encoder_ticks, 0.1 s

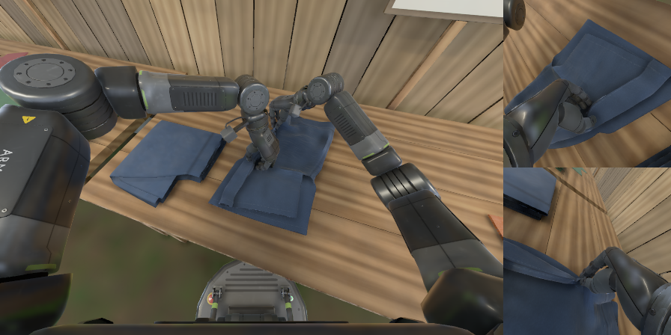R joints 67 24 -44 79 63 -70 -13, 635 -91 832, 6 8 -99, 66 74 10, 0, tips 15 40 125, 22 49 125, 7 50 125, -12 47 121, -28 49 109. L joints 108 13 -105 87 112 -68 -52, 464 -11 827, 19 32 -93, 46 80 37, 23, tips 15 -28 124, 21 -66 126, 4 -66 126, -12 -66 121, -28 -68 109. Torso joints 192. Base. Head 0 47. Camera 147 -1 1263, 56 0 -83, 0 -100 0
2812,2326,1549,2946,2763,1257,1904,0,15,40,125,22,49,125,7,50,125,-12,47,121,-28,49,109,3273,2196,851,3035,3318,1278,1456,23,15,-28,124,21,-66,126,4,-66,126,-12,-66,121,-28,-68,109,192,0,0,2048,2047,2584

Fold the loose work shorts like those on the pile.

2811,2326,1550,2946,2763,1257,1904,0,21,82,101,18,25,113,5,38,118,-12,46,121,-28,49,109,3271,2206,853,3034,3318,1274,1445,23,15,-28,125,21,-66,125,4,-66,126,-12,-66,121,-28,-68,109,192,0,0,2048,2048,2583
